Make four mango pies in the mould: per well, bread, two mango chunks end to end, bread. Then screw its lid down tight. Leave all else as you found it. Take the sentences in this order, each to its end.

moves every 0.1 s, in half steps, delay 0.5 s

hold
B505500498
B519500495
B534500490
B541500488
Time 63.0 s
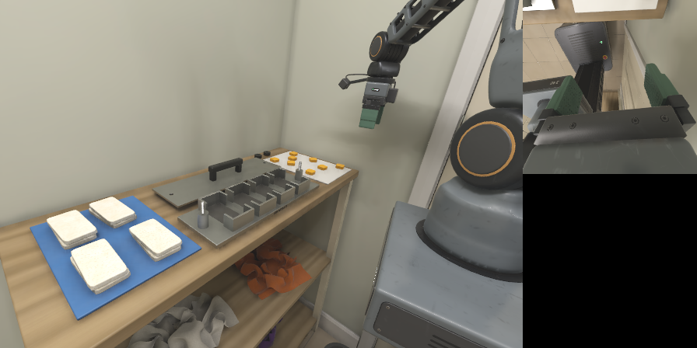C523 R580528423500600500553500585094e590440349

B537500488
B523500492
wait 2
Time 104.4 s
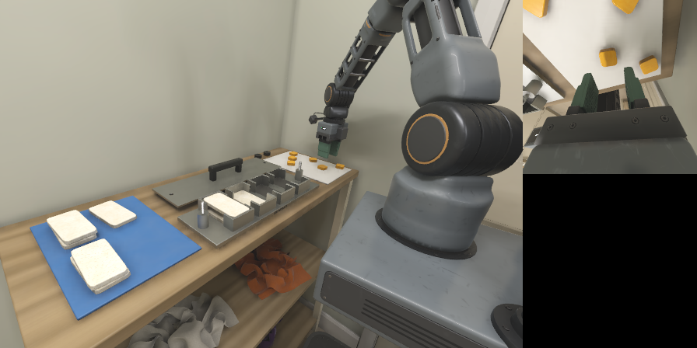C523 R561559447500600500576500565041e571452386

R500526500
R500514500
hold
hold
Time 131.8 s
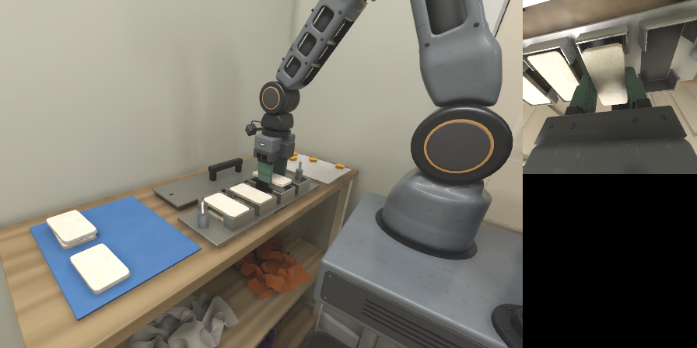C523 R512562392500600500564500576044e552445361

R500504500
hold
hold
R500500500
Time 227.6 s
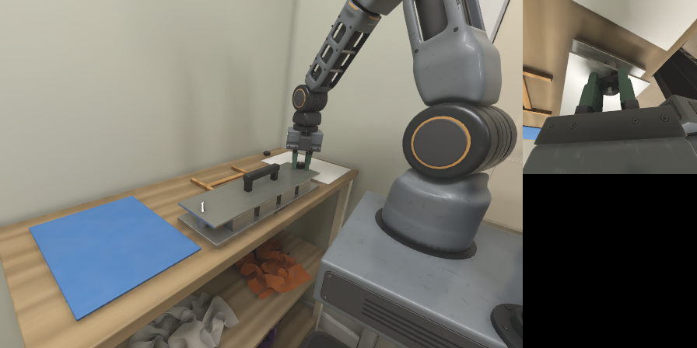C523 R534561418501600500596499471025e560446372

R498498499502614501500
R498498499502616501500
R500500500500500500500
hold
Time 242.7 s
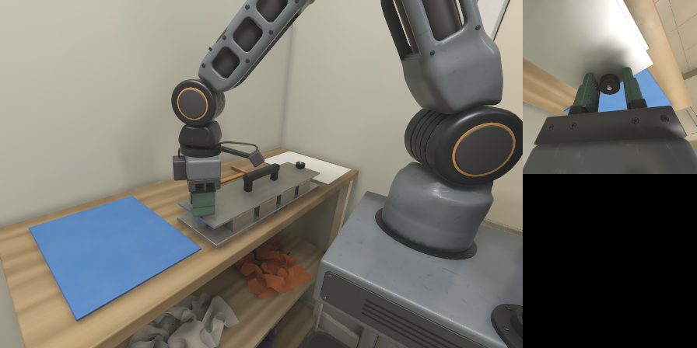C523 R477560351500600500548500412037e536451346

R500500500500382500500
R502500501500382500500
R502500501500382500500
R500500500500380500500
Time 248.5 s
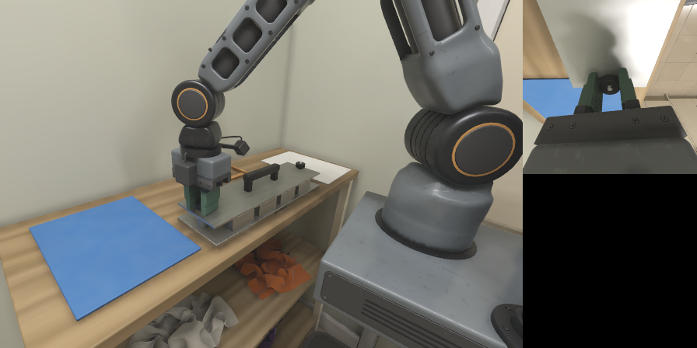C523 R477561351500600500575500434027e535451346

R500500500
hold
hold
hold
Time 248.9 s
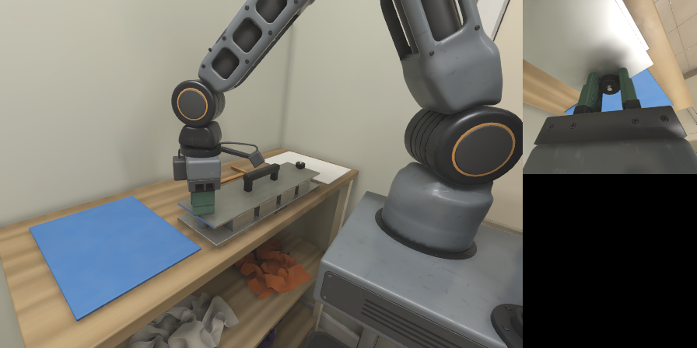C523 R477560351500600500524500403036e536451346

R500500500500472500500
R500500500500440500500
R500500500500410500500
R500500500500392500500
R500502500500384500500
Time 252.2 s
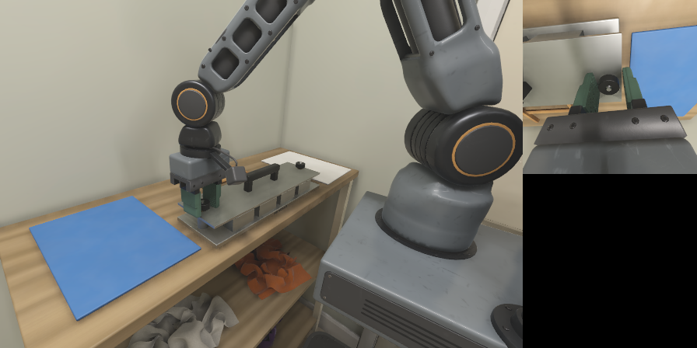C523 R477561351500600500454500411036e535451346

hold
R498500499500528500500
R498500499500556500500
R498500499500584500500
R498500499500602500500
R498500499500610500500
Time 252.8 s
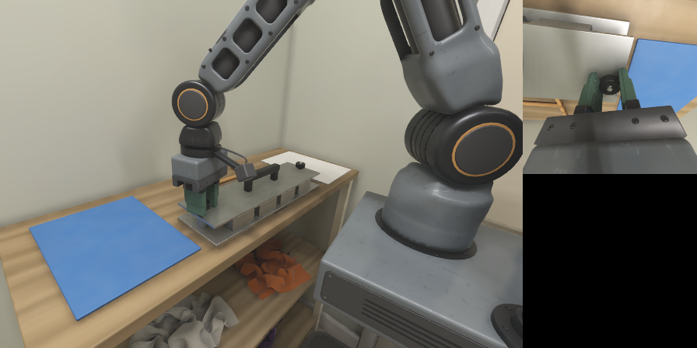C523 R477561351500600500461500408027e535451346

R498498499500612500500
R498498499500612500500
R498498499500612500500
R498498499500612500500
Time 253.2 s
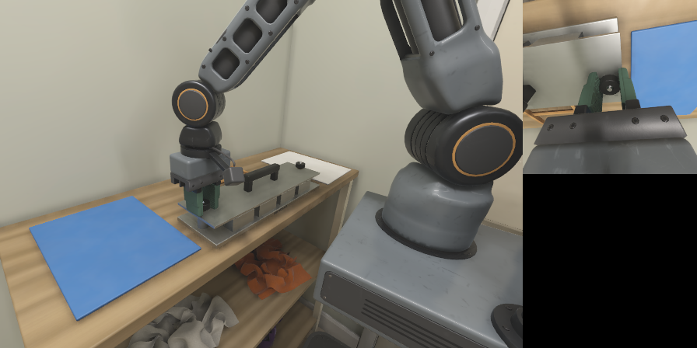C523 R477561351500600500425500434027e535451346

R498498499500612500500
R498498499500612500500
R498498499500612500500
R498498499500612500500
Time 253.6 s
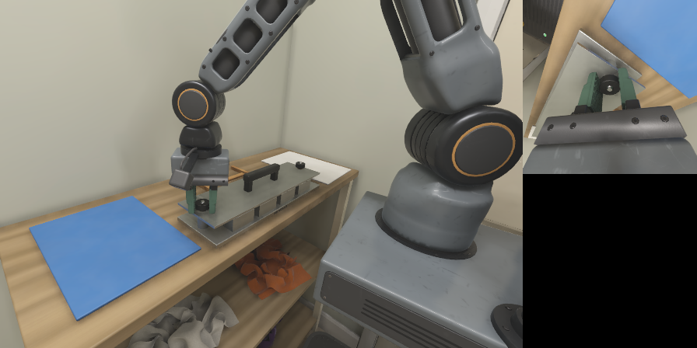C523 R477561351500600500400500507027e535451346

R498498499500614500500
R498498499500612500500
R498498499500612500500
R498498499500612500500
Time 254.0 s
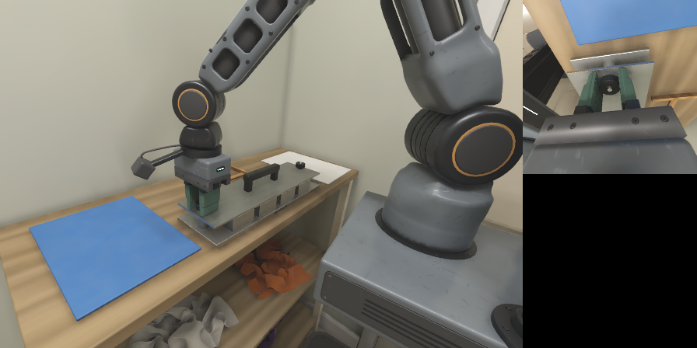C523 R477561351500600500435500576027e535451346

R498498499500612500500
R498498499500612500500
R498498499500612500500
R498498499500612500500
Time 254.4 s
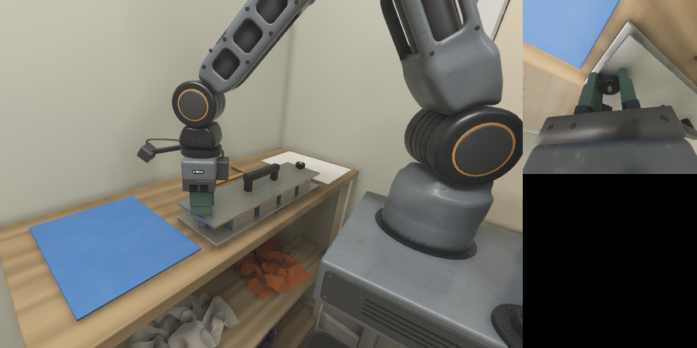C523 R477561351500600500509500600027e535451346

R497498500500612500500
R497498500500612500500
R498498499500612500500
R498498499500612500500
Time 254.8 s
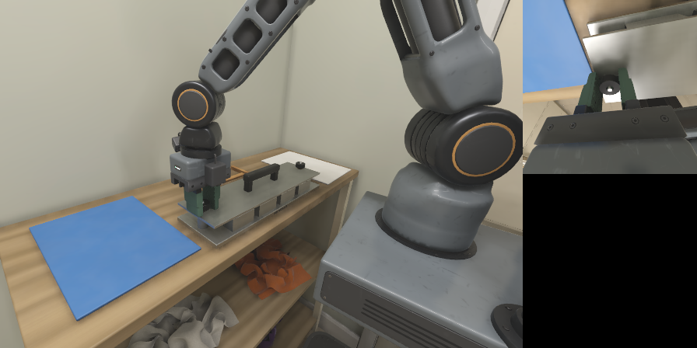C523 R477561351500600500577500563027e535451346

R498498499500612500500
R500498500500612500500
R500498500500608500510
R500498500500592500500
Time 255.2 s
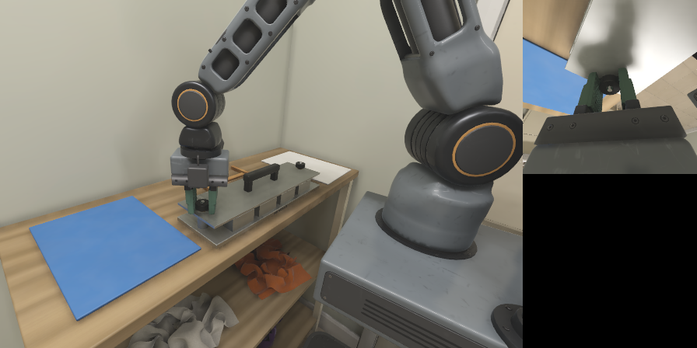C523 R477561351500600500599500489027e535451346

R500498500500572500500
R500498500500542500500
R500498500
hold
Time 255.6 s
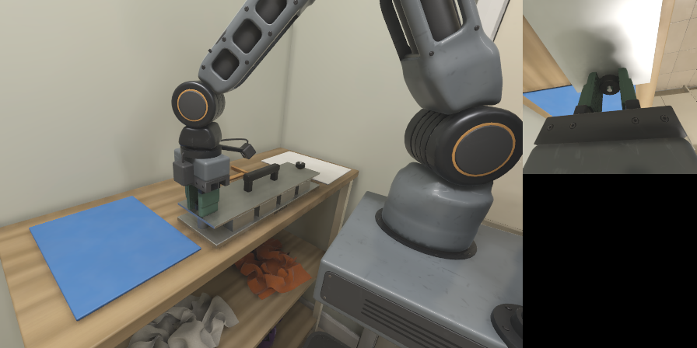C523 R477561351500600500561500421027e535451346

hold
hold
hold
R500500500500472500500
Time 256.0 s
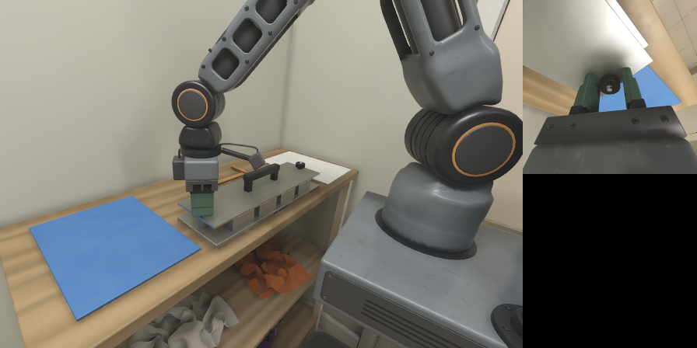C523 R477561351500600500521500402037e535451346

R500500500500440500500
R500500500500412500500
R500500500500396500500
R500500500500388500500
R500500500500384500500
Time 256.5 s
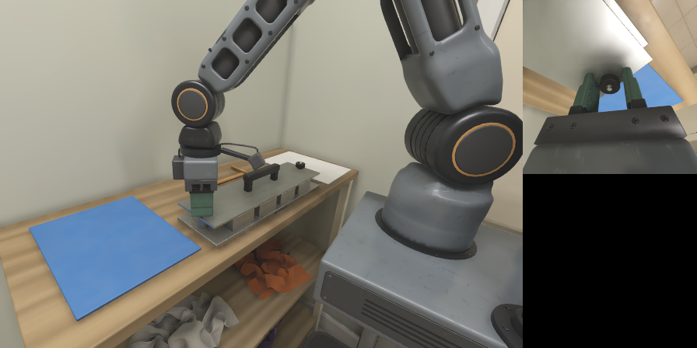C523 R477561351500600500529500404037e535451346

R500500500500384500500
R500502500500384500500
R500502500500384500500
R500500500500384500500
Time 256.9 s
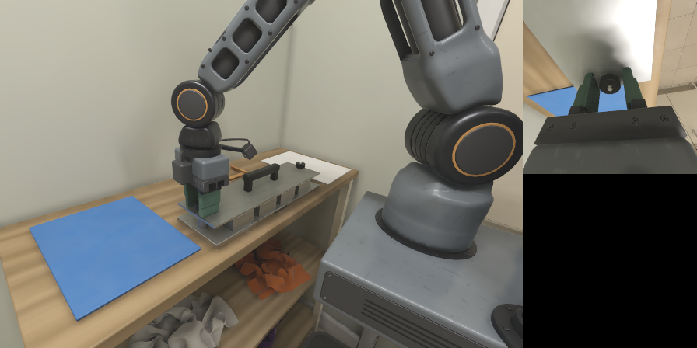C523 R477561351500600500584500446037e535451346

R500500500500384500500
R500500500500384500500
R500500500500384500500
R500498500500384500500
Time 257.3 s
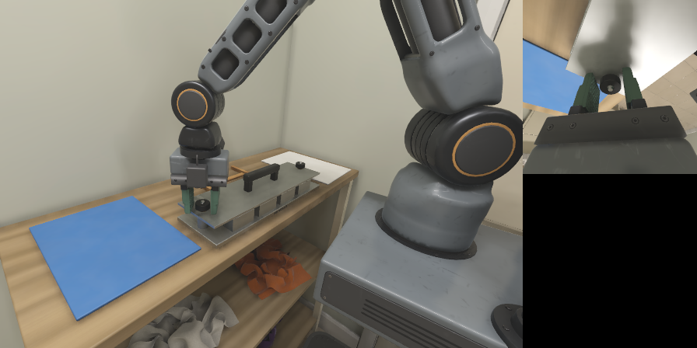C523 R477561351500600500596500527037e535451346

R502500501500384500500
R502500501500386500500
R500500500500386500500
R500500500500384500500
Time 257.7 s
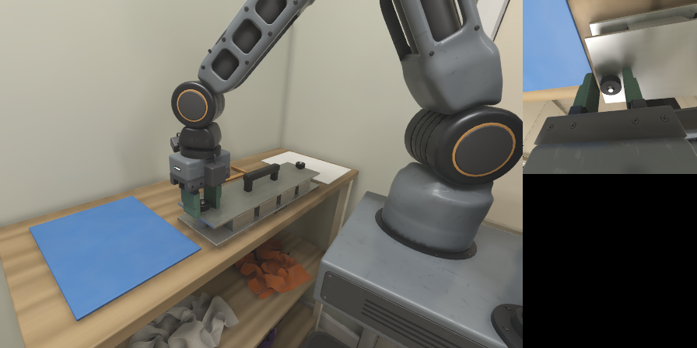C523 R477561351500600500544500590037e535451346

R500500500500384500500
R500500500502384501500
R500500500502384501500
R500500500500384500500
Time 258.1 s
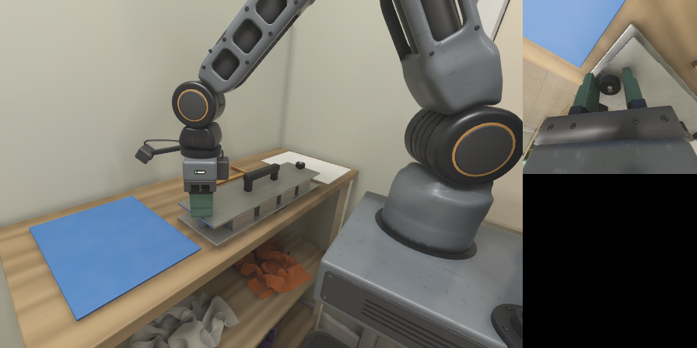C523 R477561351500600500463500593037e535451346

R500500500500384500500
R500500500500384500500
R500500500500384500500
R500500500500388500480
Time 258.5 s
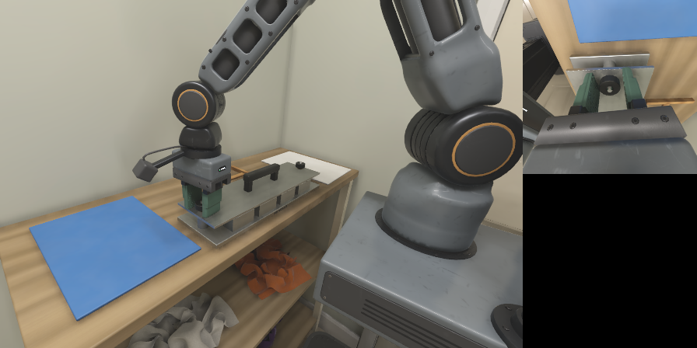C523 R477561351500600500406500534037e535451346

R499500502500404500500
R500498500500424500500
R500498500500456500500
R500500500
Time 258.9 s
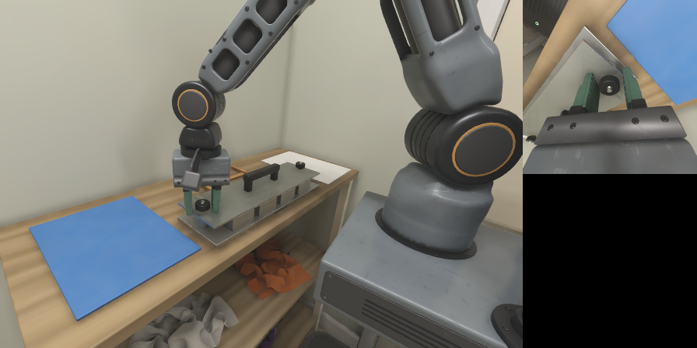C523 R477561351500600500412500453037e535451346

hold
hold
hold
hold
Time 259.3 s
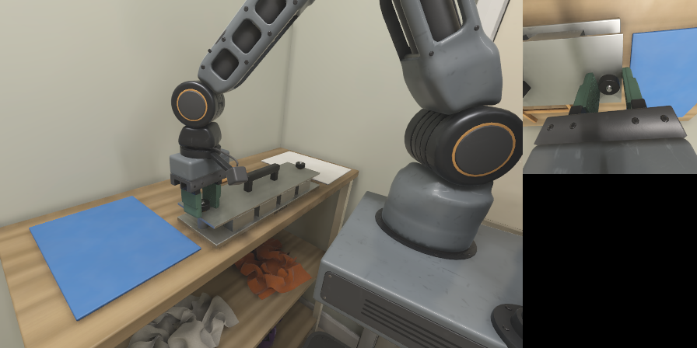C523 R477561351500600500450500414028e535451346

R498500499499526502500
R498500499499556502500
R498500499500582500500
R498500499500598500500
R498500499500608500500
R498500499500610500500
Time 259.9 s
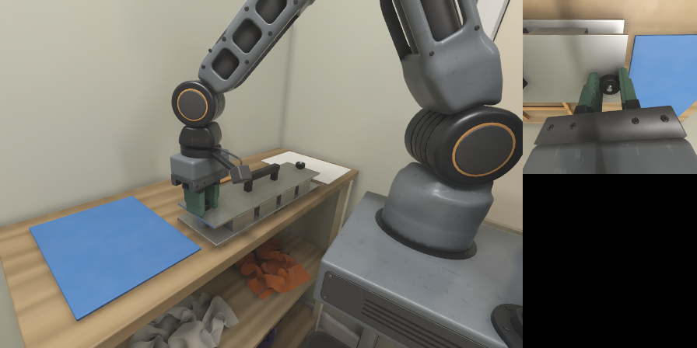C523 R477561351500600500445500416027e535451346

R498500499500610500500
R498500499500610500500
R498500499500608500500
R498500499500608500500
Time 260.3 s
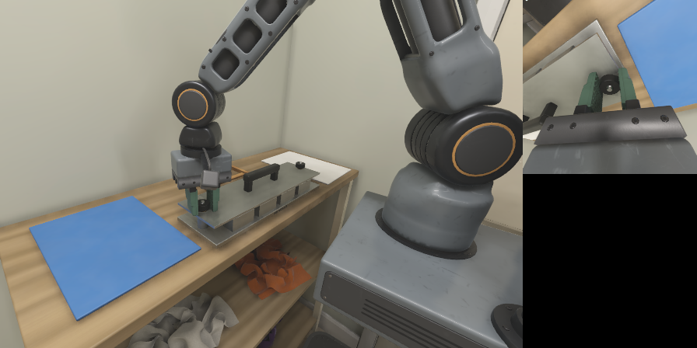C523 R477561351500600500405500468027e535451346

R498500499500610500500
R498500499500610500500
R498500499500610500500
R498500499500610500500
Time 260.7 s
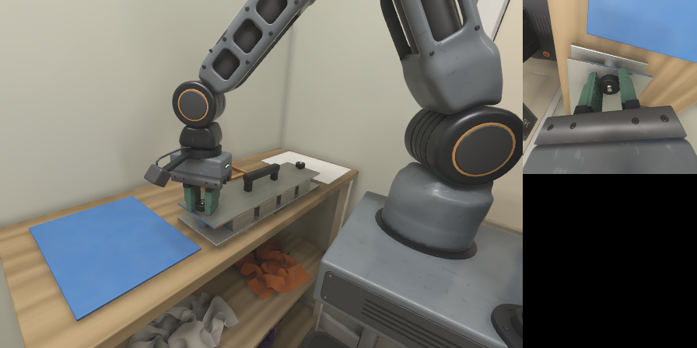C523 R477561351500600500410500543027e535451346

R498500499500610500500
R498500499500610500500
R498500499500610500500
R498500499500608500500
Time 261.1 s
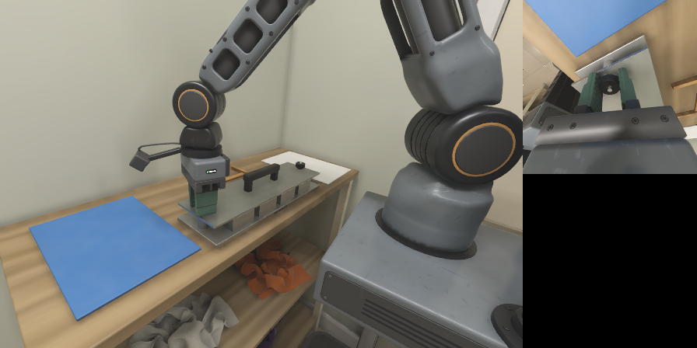C523 R477561351500600500466500594027e535451346

R498500499500608500500
R498500499500610500500
R498500499500610500500
R498498499500610500500
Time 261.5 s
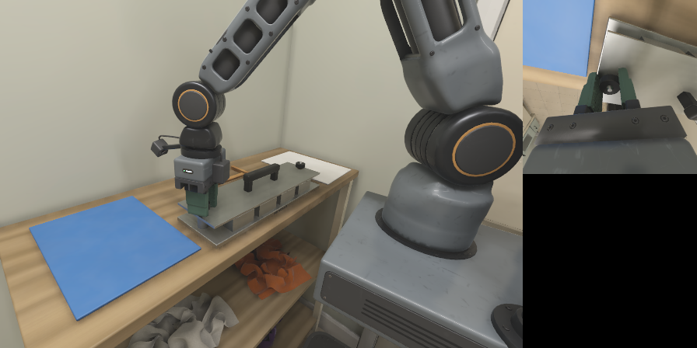C523 R477561351500600500543500590027e535451346

R498498499499610502500
R498498499499610502500
R498498499499610502500
R500498500500610500500
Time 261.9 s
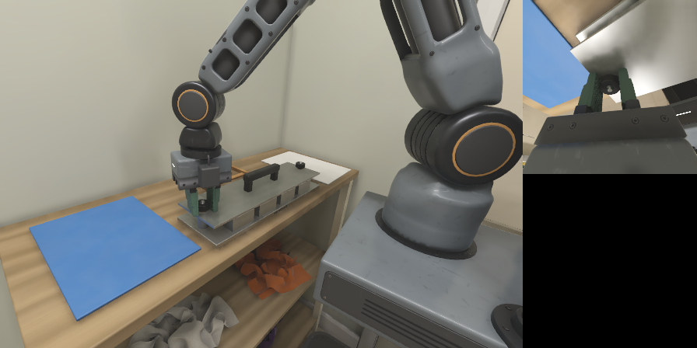C523 R477561351500600500594500534027e535451346

R499498502500610500500
R499500502500602500500
R500500500500576500500
R500500500500468500500
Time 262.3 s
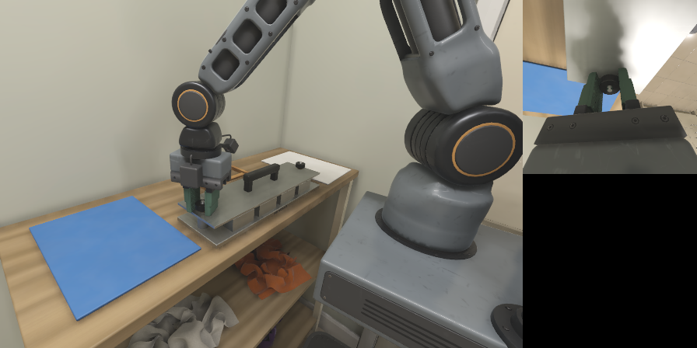C523 R477561351500600500591500458027e535451346

hold
R502500501500472500500
hold
hold
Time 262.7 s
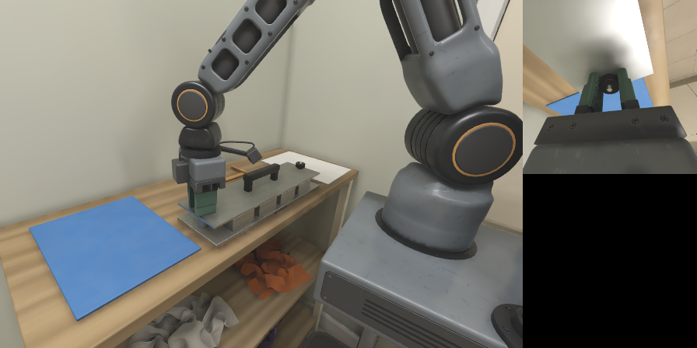C523 R477561351500600500545500411026e535451346

R502500501500510500500
R502500501500522500500
R500500500500532500500
R500500500500534500500
R500500500500526500500
